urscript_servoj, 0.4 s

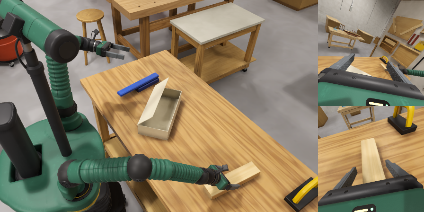R joints 32 60 27 78 54 5 90, 765 -298 54, 75 14 -65, 19 -98 0, 98. L joints 68 6 0 118 81 91 69, 419 395 403, 88 -47 -13, -43 -87 23, 110. Torso joints 642. Base. Camera 209 -863 1223, 22 68 -70, 95 -30 1
servoj([0.5593, 1.0451, 0.4781, 1.3544, 0.9417, 0.0925, 1.5783]) # right
rq_move(28) # right
servoj([1.1925, 0.0979, 0.0025, 2.0547, 1.4062, 1.5902, 1.2099]) # left
rq_move(0) # left
set_torso([0.642])
set_base([0.000, 0.000, 0.0000])

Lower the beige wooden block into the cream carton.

servoj([0.4824, 1.1344, 0.4102, 1.2259, 0.9489, 0.1169, 1.6082]) # right
servoj([1.1932, 0.0978, 0.0020, 2.0552, 1.4059, 1.5921, 1.2091]) # left
set_base([0.000, 0.000, 0.0002])
